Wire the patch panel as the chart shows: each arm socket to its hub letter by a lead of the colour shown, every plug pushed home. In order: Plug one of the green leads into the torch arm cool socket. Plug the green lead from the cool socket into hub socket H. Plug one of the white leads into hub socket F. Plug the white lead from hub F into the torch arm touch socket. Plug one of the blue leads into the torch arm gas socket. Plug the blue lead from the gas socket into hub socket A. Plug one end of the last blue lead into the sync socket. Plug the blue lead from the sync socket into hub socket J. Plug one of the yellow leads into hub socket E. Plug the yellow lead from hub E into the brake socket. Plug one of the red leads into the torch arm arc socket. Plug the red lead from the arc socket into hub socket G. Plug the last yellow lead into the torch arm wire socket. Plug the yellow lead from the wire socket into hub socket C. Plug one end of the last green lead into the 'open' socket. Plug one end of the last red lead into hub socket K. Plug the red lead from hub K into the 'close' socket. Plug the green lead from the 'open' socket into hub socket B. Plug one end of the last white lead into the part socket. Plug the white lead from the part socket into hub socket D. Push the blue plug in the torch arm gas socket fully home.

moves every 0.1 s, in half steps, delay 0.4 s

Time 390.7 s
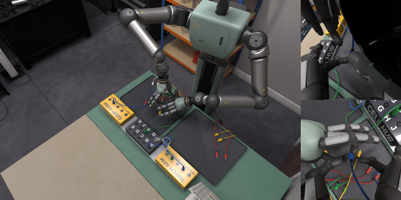C554 R516789457510591459403500476035t500473629i523603629m500526631r477603629e463686533 L515797454415552509541553574007t500515629i523424646m500490631r477423645e652769445

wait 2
R499508504498500500500t500502500m500498500
R497520503t500506500m500495500
R499526504497498497500t500505500
R500524502t500504500m500495500
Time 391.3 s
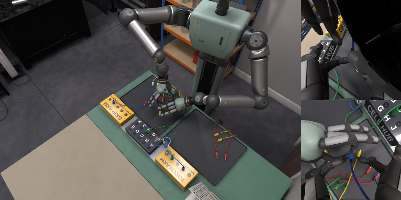C554 R516789457510591459403500476035t500473629i523603629m500526631r477603629e463686533 L515797454415552509541553574007t500515629i523424646m500490631r477423645e652769445

R500516500m500495500
R502508499t500502500m500495500
Rt500503500m500495500
Rt500504500m500495500
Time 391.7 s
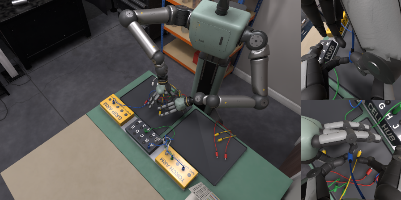C554 R516793458512590458403501475027t500477629i523603629m500521631r477603629e461690534 L515797454415552509541553574007t500515629i523424646m500490631r477423645e652769445

R501498502t500504500m500495500
Rt500504500m500495500
Rt500504500m500495500
Rt500502500m500495500
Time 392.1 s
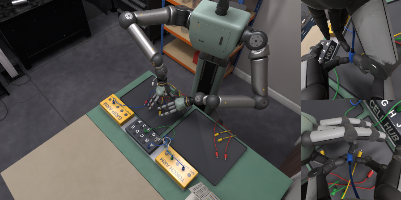C554 R516795457512590457403501475019t500479629i523603629m500516631r477603629e461691534 L515797454415552509541553574007t500515629i523424646m500490631r477423645e652769445

Rt500506496i500497502m500490494r500497502
Rt500514491i500494505m500479485r500494505 L501498502
Rt500520486i500494505m500472476r500494505
Ri500494505m500472478r500494505
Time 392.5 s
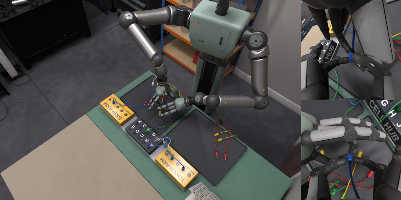C554 R516795458512590457403501475011t500483630i523603629m500511631r477603629e461691534 L515798454415552509541553574007t500515629i523424646m500490631r477423645e652769445

Rt500519488i500494505r500494505
Ri500493505r500493505
Ri500493504r500493504 Lt500493496m500511493
Ri500493504m500472477r500493504 Lt500498499m500504498
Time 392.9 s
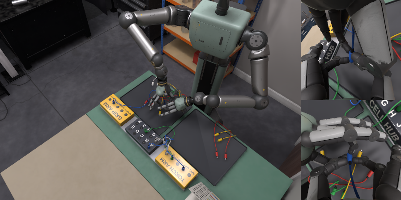C554 R516795458512590457403501475008t500484629i523596634m500510630r477596634e461691534 L515797455415552509541553574007t500515628i523424646m500490631r477423645e652769445

Ri500493504r500493504 Lt500501500m500501500
Ri500493504r500493504 Lm500500499
Ri500493503r500493504 Lt500501500m500500499
Lt500501500m500499500
Ri500496502r500496502 Lt500503500m500498500
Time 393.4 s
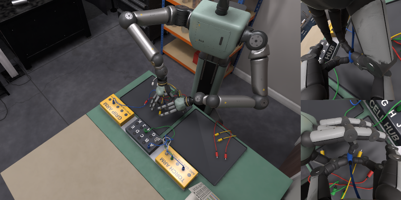C554 R516795458512590457403501475008t500485629i523588640m500510631r477588640e461691534 L515797455415552509541553574008t500515629i523424646m500490631r477423645e652769445

Lt500507500i500491496m500492499r500492496
Lt500507500i500484491m500490499r500486492
Lt500504500i500481488m500494499r500483490
Lt500500501i500485490m500498500r500487491
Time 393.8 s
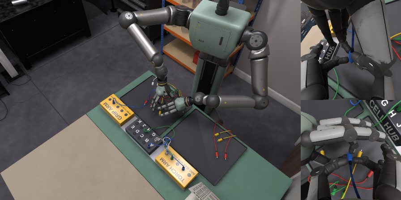C554 R516795458512590457403501475008t500485629i523579644m500510631r477580644e461691534 L515797455415552509541553574011t500517629i523424646m500488631r477423645e652769445

Lt500498500i500489492m500501500r500489491
Li500494495r500492494
Li500496497
Lr500497498
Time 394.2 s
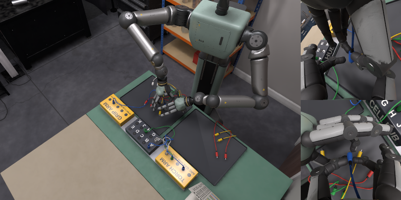C554 R516795458512590457403501475008t500485629i523578645m500510631r477578645e461691534 L515797455415552509541553574026t500523629i523407636m500480630r477408637e652769445

hold
L504498501
L511494498
R501498502 L519492496
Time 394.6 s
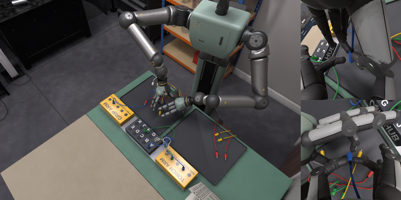C554 R516795458512590457403501475008t500485629i523577645m500510631r477578645e461691534 L515797455415552509541553574023t500521629i523398629m500481630r477398630e652769445

R500488510 L537486490
R497480514500502498500 L555476484
R491480502504518491500 L563466476
R483486486510536482500 L563460470
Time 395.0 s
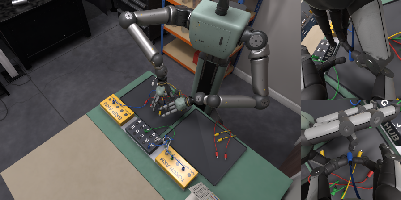C554 R516795458512590457403501475008t500485629i523577645m500510631r477578645e461691534 L517797454415552509541553574023t500521629i523397629m500481630r477397629e654768445

R472488471514550475500 L553464469
R467486465517560471500e505498487 L536474478
R463486464518566469500e509498481 L517484490
R465484465517566471500 L504494499
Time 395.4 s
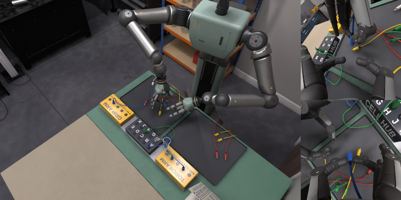C554 R513792458513590459401509489008t500485629i523577645m500510631r477578645e461690536 L530790449415552509541553574023t500521629i523398629m500481630r477397629e666762443

R465484465519566474500
R465484465519566474500
R466484463520568476500
R466484463520566478500
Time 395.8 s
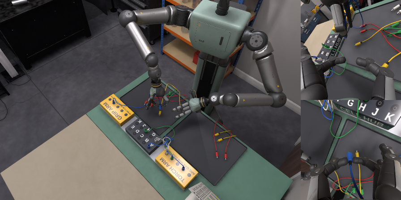C554 R505789449515592465412529538008t500485629i523577645m500510631r477578645e461690534 L535787445415552509541553574023t500521629i523398629m500481630r477397629e671758442

R466484463520568478500
R467484465520568478500
R468484463521568480500
R466486463521568480500
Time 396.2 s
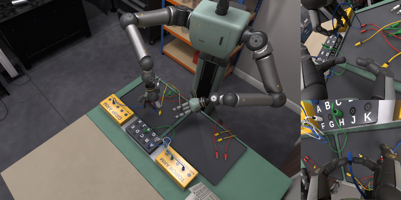C554 R497786441516594471449533580008t500485629i523577645m500510631r477578645e464692528 L535787446415552509541553574023t500521629i523398629m500481630r477397629e671758442

R466484463521568482500
R467486465520568484500
R470494464520566486500
R473510469519558488500
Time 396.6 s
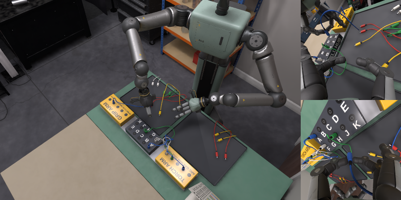C554 R489783432518596478501522598008t500485629i523577645m500510631r477578645e468694520 L535787446415552509541553574023t500521629i523398629m500481630r477397629e671758442

R479536476514544491500
R487558487509528496500
R491556494505518497500
R495534497502510499500
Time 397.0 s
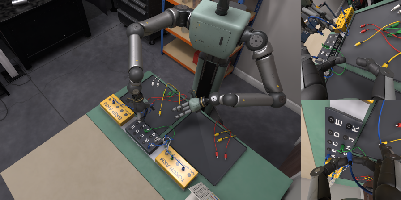C554 R482783425520597484549504587008t500485629i523577645m500510631r477578645e476697509 L535787446415552509541553574023t500521629i523398629m500481630r477397629e671758442

R498516501
hold
hold
hold
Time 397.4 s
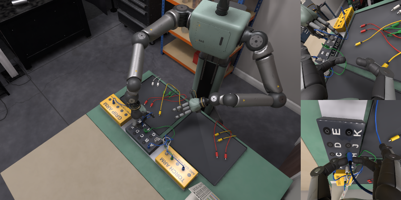C554 R480794422521597486562498578008t500485629i523577645m500510631r477578645e481704503 L535787445415552509541553574023t500521629i523398629m500481630r477397629e671758442

R495504505502502499500
R490512506505502497500
R495514505
R501512502
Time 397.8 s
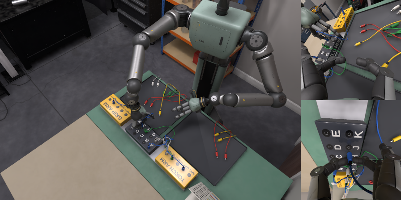C554 R480794422521597486563498578008t500485629i523577645m500510631r477578645e481705503 L535787446415552509541553574023t500521629i523398629m500481630r477397629e671758442

R503510503
R503508503
R501506502
R501508504
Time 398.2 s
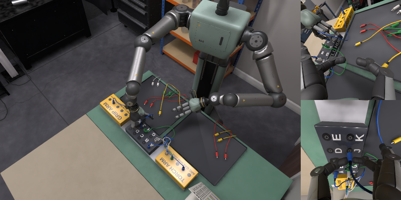C554 R478797422522597488563495577008t500485629i523577645m500510631r477578645e483707501 L535787445415552509541553574023t500521629i523398629m500481630r477397629e671758442

hold
hold
hold
R501512502
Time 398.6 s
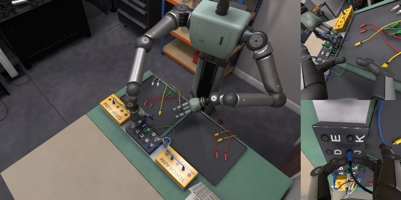C554 R479799422522597488563495577008t500485629i523577645m500510631r477578645e484708500 L535787446415552509541553574023t500521629i523398629m500481630r477397629e671758442

R501518502
R501522504
R501526504
R501526504
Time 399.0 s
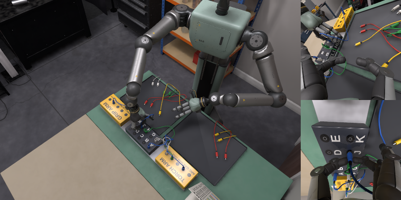C554 R479799422522597488563495577008t500485629i523577645m500510631r477578645e484708500 L535787446415552509541553574023t500521629i523398629m500481630r477397629e671758442

R501516504
R501506506
R501498506
R501496504
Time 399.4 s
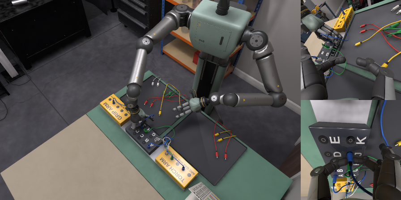C554 R479801422522597488563496577008t500485628i523577645m500511630r477578645e485709499 L535787446415552509541553574023t500521629i523398629m500481630r477397629e671758442

hold
hold
hold
hold
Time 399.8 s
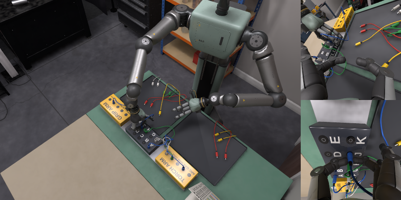C554 R479801422522597488563495577008t500485628i523577645m500511631r477578645e484709500 L535787445415552509541553574023t500521629i523398629m500481630r477397629e671758442

hold
R502498507
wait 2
L502502507481514495500
Rt500512492i500507497m500480485r500506497 L506506510457530490500
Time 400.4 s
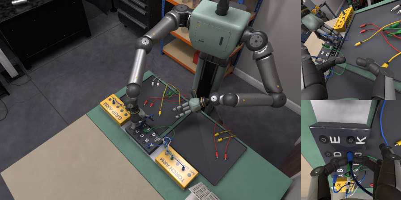C554 R479801422522597488563495577008t500485629i523577645m500511631r477578645e484709500 L535787445415552509541553574023t500521629i523398629m500481630r477397629e671758442

Rt500499499i500514492m500499496r500514492 L505508512442542486500
Rt500489501i500522485m500513500r500523485 L505510515432550484500
Rt500487501i500517488m500517500 L505510515430558483500
R501498506t500487502i500511492m500516501r500511491 L507510514432562482500
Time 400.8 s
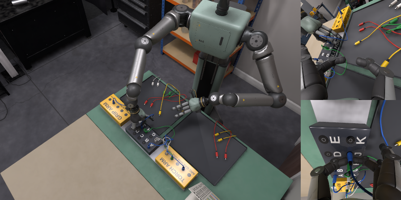C554 R479801422522597488563495577008t500485629i523579645m500510631r477579645e484708500 L536788446418557510550562560023t500521629i523398629m500481630r477397629e669757439

R499492506t500493501i500506496m500507501 L507512514437564481500e443462464
R496484507t500498500m500501500 L507512514439566479500
R488466514m500499500 L507510514443568480500
R483444521t500501499 L508510516447572481500
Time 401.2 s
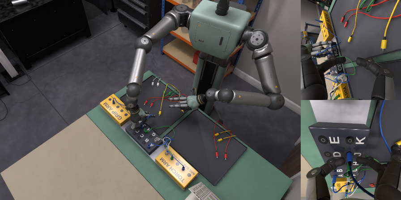C554 R479801422522597488563495577029t500476629i523599632m500523630r477600631e484708500 L537790448428569509570571506023t500521629i523398629m500481630r477397629e663752434

R480420522 L508512516449576480500e434460476
R482414522i500502498e493448511 L506512516454578479500e431436471
R490442516 L507510514458580480500e429412471
R498478508 L509512513462580479500e429408477
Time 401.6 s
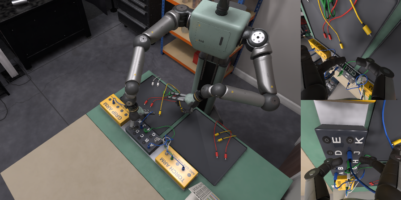C554 R476794424522597488563496577037t500472629i523601631m500526631r477602629e480704504 L539794451446584508560545434023t500521629i523398629m500481630r477397629e648743426

L509512513466582479500e429414487
L509510513470586478500e427424497
L509512513475586477500e425428505
L509512513478586478500e425444513
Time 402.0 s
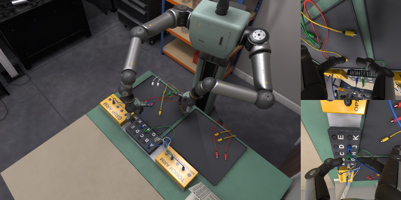C554 R473782427522597488563495577036t500472629i523601631m500526631r477602629e478696507 L541797454464593506513511401023t500521629i523398629m500481630r477397629e633726420

L509510513483588477500e426442517
L509510513487586478500e428448524
L508508510491578479500e437460524
L508508510496568483500e444458526
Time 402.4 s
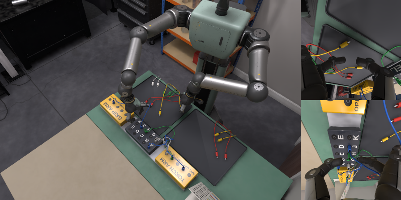C554 R473782427522597488563495577036t500472629i523601631m500526631r477602629e478696507 L543800456483598504449495414023t500521629i523398629m500481630r477397629e618711421

L506506508499550487500e458468523
Rr500501499 L505502505498532491500
L505502503499516496500
hold
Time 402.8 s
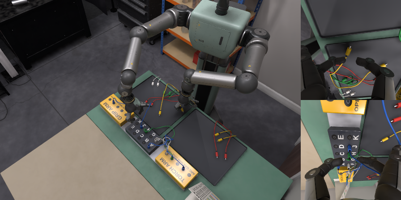C554 R473782427522597488563495577036t500472629i523601631m500526631r477602629e478697507 L545802459501600502409502458023t500521629i523398629m500481630r477397629e604700426

L502498500
hold
hold
hold
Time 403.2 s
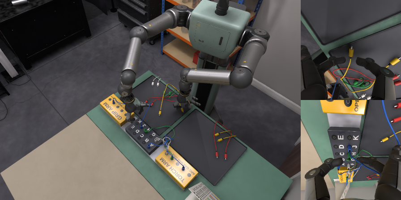C554 R473782427522597488563495577036t500472629i523601631m500526631r477602629e478696507 L545803459505600501404505472023t500521629i523398629m500481630r477397629e600698428

hold
R506498501
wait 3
R494490501497500505500r500499500
R482482498491500510500r500499501
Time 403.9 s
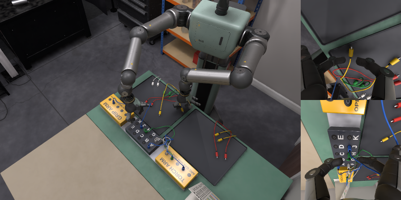C554 R473782427522597488563495577036t500472629i523601631m500526631r477603629e478696506 L545803459505600501404505472023t500521629i523398629m500481630r477397629e600698428

R474476496488500514500r500499501
R470476495488500518500r500499502
R471476493488500518500r500501500
R475478494490500514500
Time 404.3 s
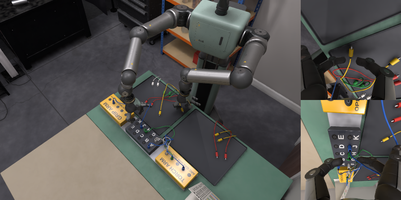C554 R472781426519597486563499577036t500472629i523601631m500526631r477602629e476695509 L545803459505600501404505472023t500521629i523398629m500481630r477397629e600698428

R482484496493500511500
R492490498494500507500
R498494500
R501496502500500502500r500501499
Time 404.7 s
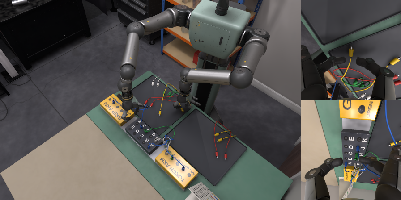C554 R465776424507597478562513577036t500472629i523601631m500526631r477602630e473692513 L545803459505600501404505472023t500521629i523398629m500481630r477397629e600698428

R504498501
R504498501
hold
hold
